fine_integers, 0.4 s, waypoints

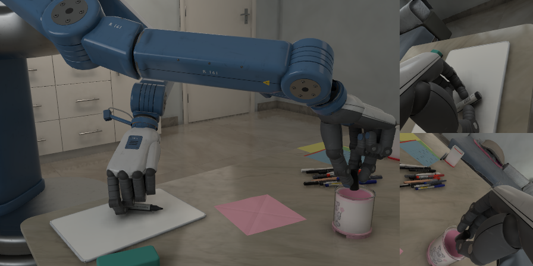R 977 -386 604, 15 7 -99, 68 72 16, 13, tips 21 52 176, 34 87 178, 9 84 177, -14 61 80, -31 59 73. L 486 -379 484, 0 0 -100, 0 100 0, 6, tips 26 -46 155, 26 -83 156, 9 -64 89, -14 -61 79, -31 -59 72. Camera 825 -1174 898, -19 95 -26, 98 19 -2
97698,-38612,60398,11267,28061,1902,1251,2150,5173,17602,3390,8671,17783,852,8437,17721,-1414,6073,7964,-3113,5941,7252,48633,-37883,48396,-67,-31375,-26,561,2555,-4636,15470,2592,-8288,15624,926,-6364,8895,-1437,-6089,7950,-3116,-5936,7247

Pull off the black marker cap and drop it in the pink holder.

97702,-38615,60413,11265,28061,1904,2793,2151,4282,17601,3385,9185,17777,852,9208,17721,-1404,5829,8641,-3003,5573,8114,48614,-37881,48415,-67,-31375,-24,1504,2487,-4110,15458,2479,-9165,15648,927,-6198,10086,-1430,-5727,9051,-3005,-5568,8120
